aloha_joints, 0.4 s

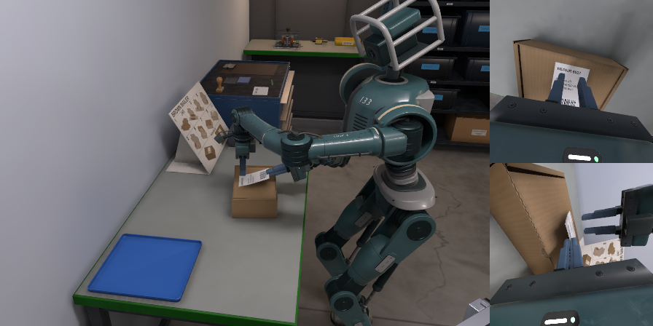R joints 9 6 -61 121 -49 -83 -35, 414 -5 115, 94 -3 -35, 35 -2 94, 0. L joints 86 8 -88 72 -95 90 -118, 511 -5 128, 1 0 -100, -2 -100 0, 26. Torso joints 385. Base. Camera 502 1295 863, 0 -88 -48, -100 1 -1
[1.495, 0.147, -1.536, 1.259, -1.657, 1.569, -2.054, 0.24, 0.160, 0.106, -1.064, 2.114, -0.860, -1.450, -0.610, 0.00, 0.385, 0.000, 0.000, 0.000]

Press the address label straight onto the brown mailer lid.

[1.444, 0.149, -1.567, 1.266, -1.694, 1.517, -2.044, 0.24, 0.155, 0.138, -1.098, 2.088, -0.876, -1.441, -0.544, 0.00, 0.385, 0.000, 0.000, 0.000]
